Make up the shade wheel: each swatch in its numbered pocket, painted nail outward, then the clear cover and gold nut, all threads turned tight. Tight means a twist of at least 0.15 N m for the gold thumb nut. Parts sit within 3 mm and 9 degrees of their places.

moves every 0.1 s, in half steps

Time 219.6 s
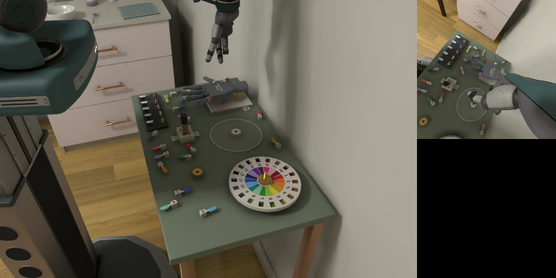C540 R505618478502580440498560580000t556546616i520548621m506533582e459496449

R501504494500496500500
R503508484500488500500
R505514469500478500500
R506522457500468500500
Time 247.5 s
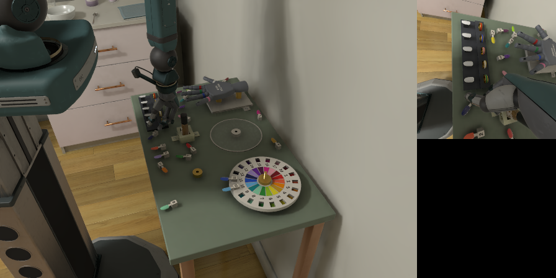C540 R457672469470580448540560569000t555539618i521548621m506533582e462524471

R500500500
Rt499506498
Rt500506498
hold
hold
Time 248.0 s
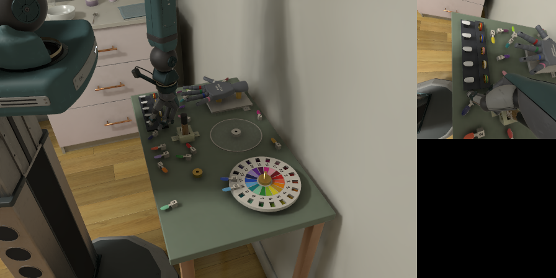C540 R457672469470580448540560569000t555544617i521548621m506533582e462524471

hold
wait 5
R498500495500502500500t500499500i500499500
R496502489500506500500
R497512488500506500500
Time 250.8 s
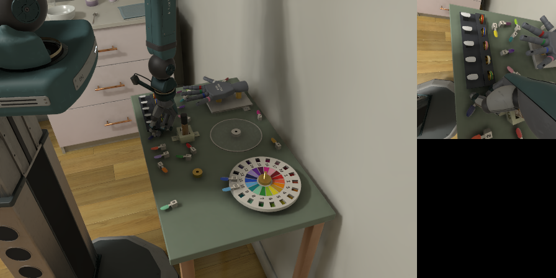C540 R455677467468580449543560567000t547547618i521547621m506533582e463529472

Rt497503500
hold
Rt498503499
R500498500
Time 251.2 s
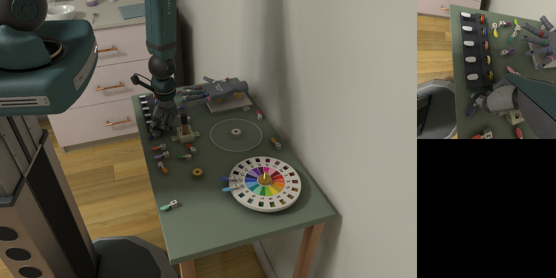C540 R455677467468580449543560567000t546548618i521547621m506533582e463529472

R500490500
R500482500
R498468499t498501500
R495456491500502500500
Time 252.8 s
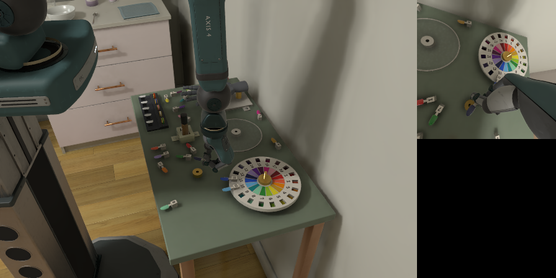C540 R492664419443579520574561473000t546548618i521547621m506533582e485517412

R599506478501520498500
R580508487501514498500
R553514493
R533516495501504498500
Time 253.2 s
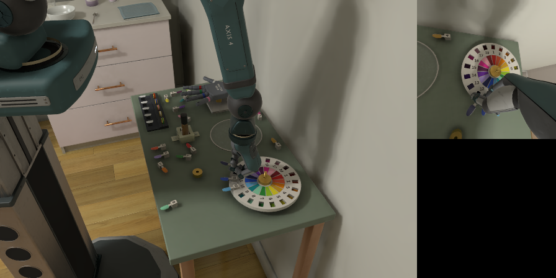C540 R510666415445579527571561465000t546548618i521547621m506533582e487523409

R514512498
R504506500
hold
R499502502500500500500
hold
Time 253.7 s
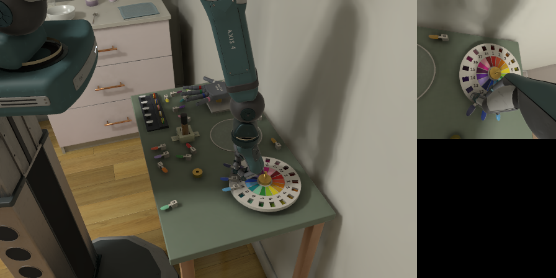C540 R511667415446580527571560464000t546548618i521547621m506533582e488525409

R500500500
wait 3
R500502500500496500500
R500506500500492500500
R502508501
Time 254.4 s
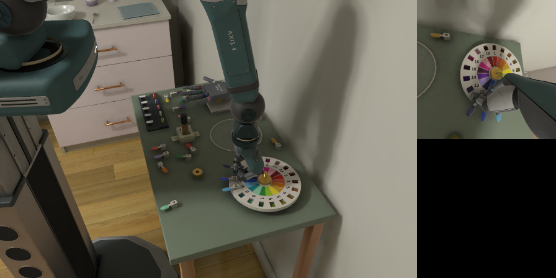C540 R511668415445580525572561466000t546548618i521547621m506533582e488525409

R502508501
R500506500
R497504497
R499502497
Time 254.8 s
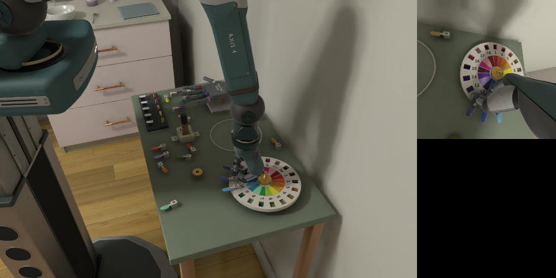C540 R511669415445580525572560466000t546548618i521547621m506533582e489527409

R501502503
R501504503
hold
R499502497
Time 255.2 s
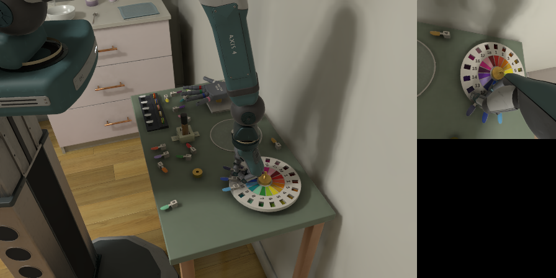C540 R511670415445580525572560466000t546548618i521547621m506533582e489527409

hold
hold
hold
Rt502496501
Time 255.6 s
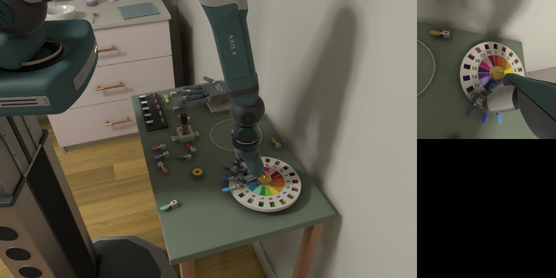C540 R511670415445580525572560466000t546548618i521547621m506533582e489527409

Ri499500500
Rt502496501
Rt502496501i500501500
Rt501496501
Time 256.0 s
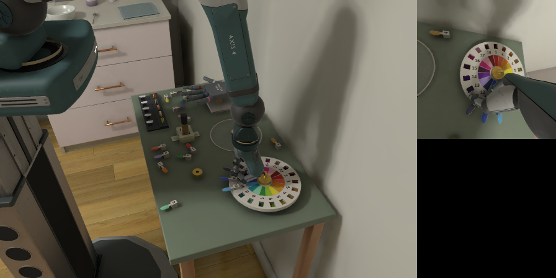C540 R511670415445580525572560466000t549543619i521547621m506533582e489527409

hold
Rt501498501i500499500
Ri500499500
hold
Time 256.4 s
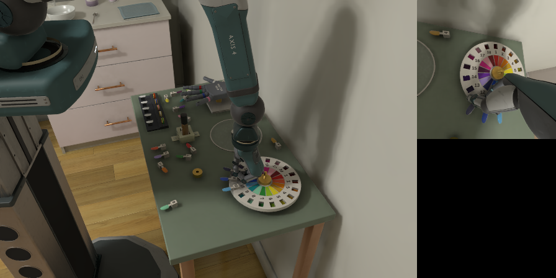C540 R511670415445580525572560466000t550540620i521547621m506533582e489527409

Rt501499500
hold
hold
R500490500t505500499
R497482501
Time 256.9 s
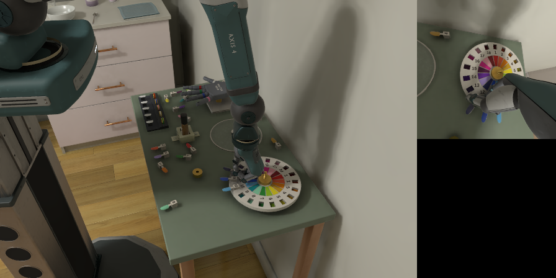C540 R511669415445580525572560466000t551540620i521547621m506533582e489527409

R490480509500496500500
R477480518500490500500
R458486532500482500500
R439494545500476500500
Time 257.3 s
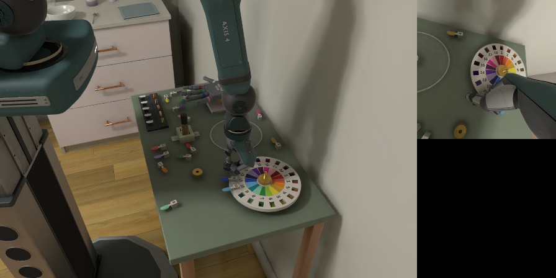C540 R504665420443580520575560473000t555540619i521547621m506533582e487522412

R419500560500468500500
R406500570500460500500
R396500577500452500500
R392500577500448500500
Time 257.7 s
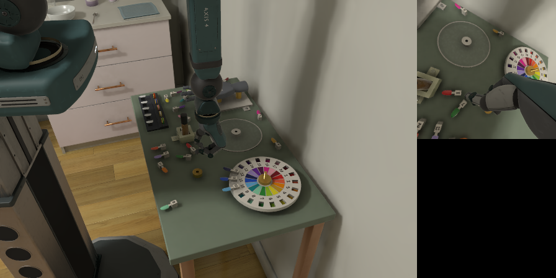C540 R484666434440580502580560498000t555540619i521547621m506533582e485519426

R398502573500446500500
R410506565500450500500
R426512555499458502500
R442518542499466502500
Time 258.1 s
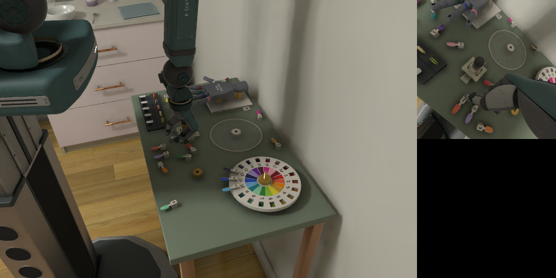C540 R466667447443580481576560525000t555540619i521547621m506533582e479519445

R467522525500478500500
R487524510
R497518501500498500500
R500510500
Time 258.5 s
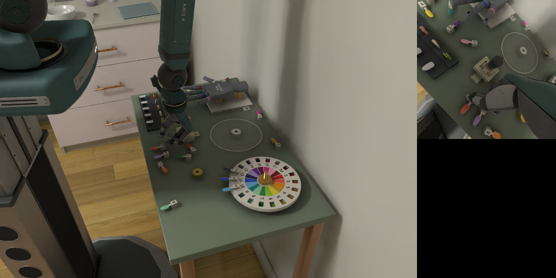C540 R463671449444580477574560531000t555540619i521547621m506533582e478524451

hold
hold
hold
Rt499506498
Rt500506497
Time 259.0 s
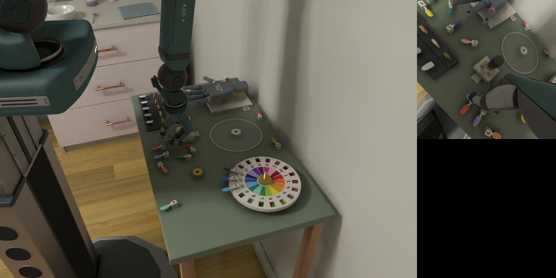C540 R463672449444580477574560530000t555541618i521547621m506533582e478524451

Rt500505498
hold
hold
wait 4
R495500498t500499500
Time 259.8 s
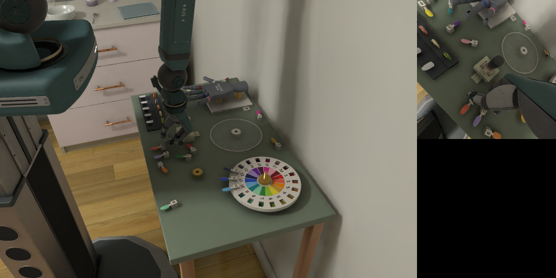C540 R463672449444580477574560530000t555546616i521547621m506533582e478524451

R491502496
R489514495
R491524496t500499500
R494522499t500499500
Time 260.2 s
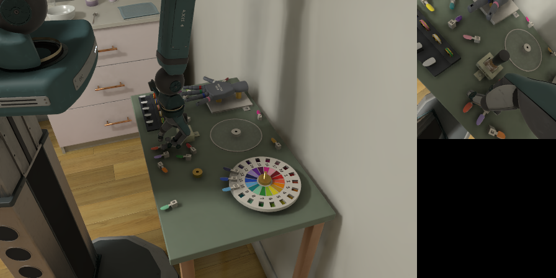C540 R461674448444580477574560530000t555545616i521547621m506533582e478527452

R497516503
R498508504t500499500
R498504504
hold
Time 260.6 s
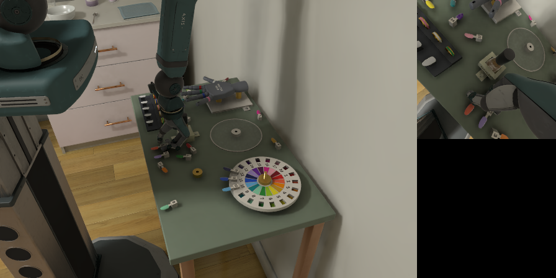C540 R461677449444580477574560530000t555544616i521547621m506533582e478530453

hold
hold
Rt497502500
hold
hold
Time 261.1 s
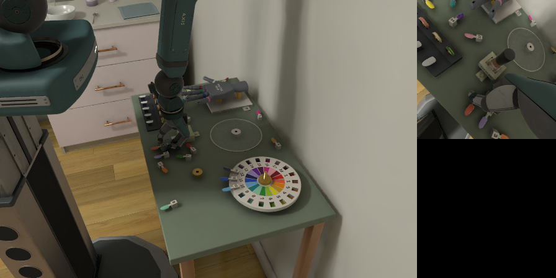C540 R461677449444580477574560530000t552545616i521547621m506533582e478530453

Rt497502500
hold
Rt497501500
Rt497501500
Rt497502500
Rt497502500
Rt497503500
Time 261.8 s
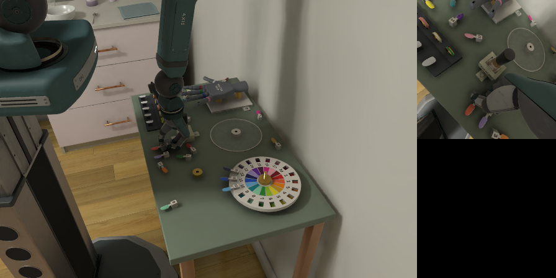C540 R461677449444580477574560530000t548548617i521547621m506533582e478530453

Rt497503500
Ri500501500
hold
hold
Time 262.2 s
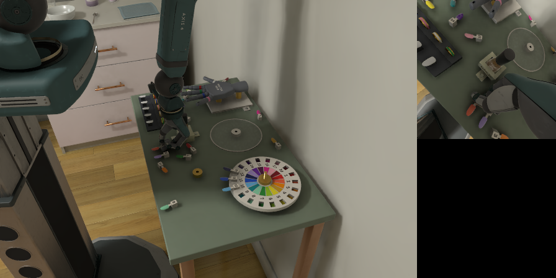C540 R461677449444580477574560530000t546549617i521547621m506533582e478530453

R500498500
R500490500t498502500i500499500
R501480498500498500500
R505460498500496500500
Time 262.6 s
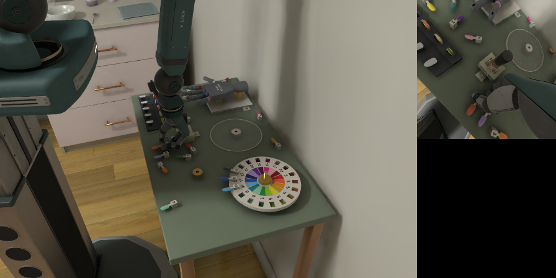C540 R461675449445580477574560531000t546550617i521548621m506533582e478527453

R515446496500488500500
R540446489500470500500
R564454480500450500500
R584468474499434502500
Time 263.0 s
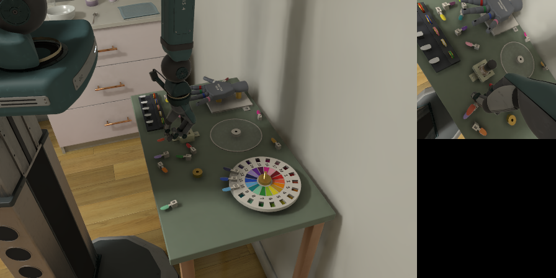C540 R469664446451580466566560546000t546550617i521547621m506533582e476516447

R594480470499422502500
R598488467500416500500
R598492467500414500500
R596494466500412500500
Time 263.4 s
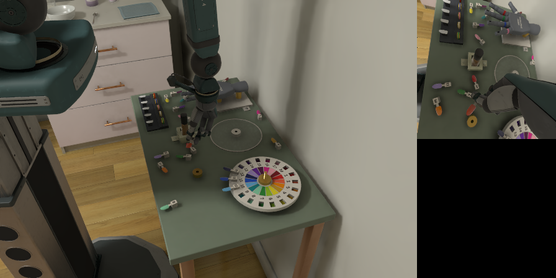C540 R490661438478580444529560574000t546550617i521547621m506533582e479515438

R597496464500412500500
R597498464500412500500
R596500461500412500500
R597500460500412500500
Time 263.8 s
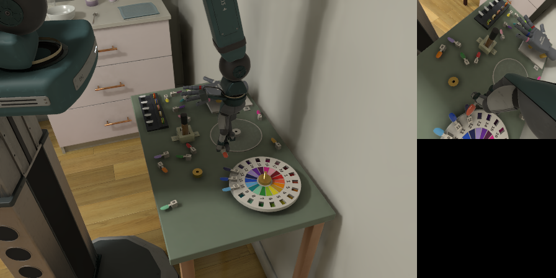C540 R512660430515580442479560577000t546550617i521547621m506533582e483518431

R597500460501412498500
R597502458501412498500
R597502458500414500500
R595504459500420500500
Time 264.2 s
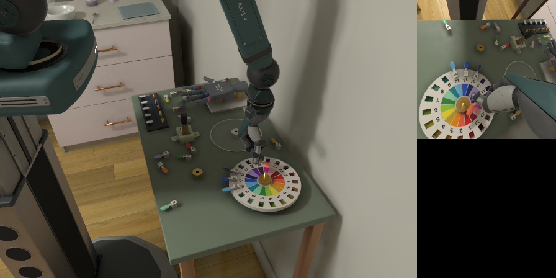C540 R534660422547580463437560549000t546550617i521547621m506533582e487524424

R587508462500426500500
R574512467501436498500
R559518476501448498500
R537524486501468498500
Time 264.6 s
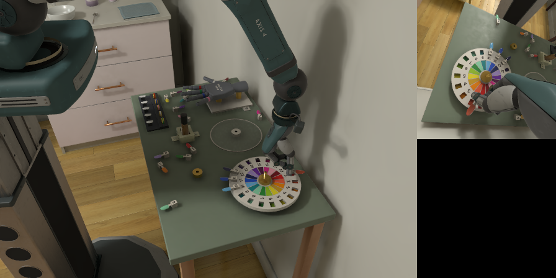C540 R550663416559580488421560515000t546550617i521547621m506533582e491533417

R517526492500484500500
R506518496
R503508499
R499504502
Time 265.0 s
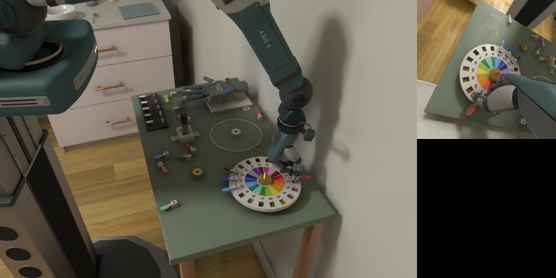C540 R553667415559580493420560510000t546550617i521547621m506533582e492538416

hold
hold
hold
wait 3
R501504498500496500500
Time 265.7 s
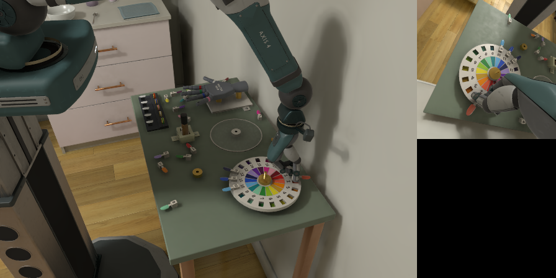C540 R553667415559580493420560510000t546550617i521547621m506533582e492538417

R501506498500492500500
R501508498
R501508498
R500506500
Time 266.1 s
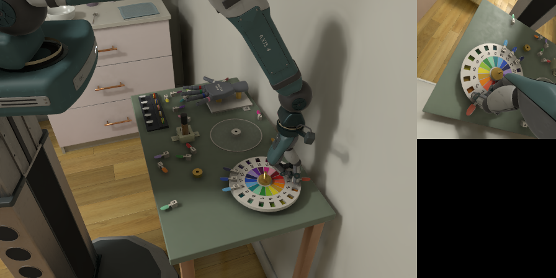C540 R553669415559580495420560507000t546550617i521547621m506533582e492539416

R501504503
hold
R499502497
R499502497
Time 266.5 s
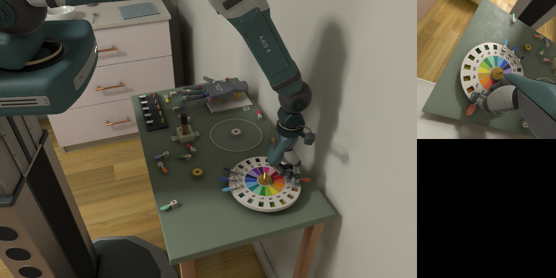C540 R553670415560580495420560507000t546550617i521547621m506533582e492540416

R500504500
hold
hold
hold
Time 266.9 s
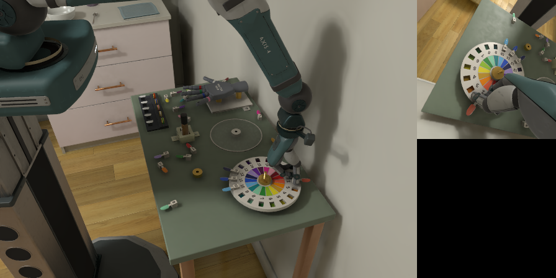C540 R553670415560580495420560507000t546550617i521547621m506533582e492540416

Rt502496501
hold
Rt502496501
Rt502496501
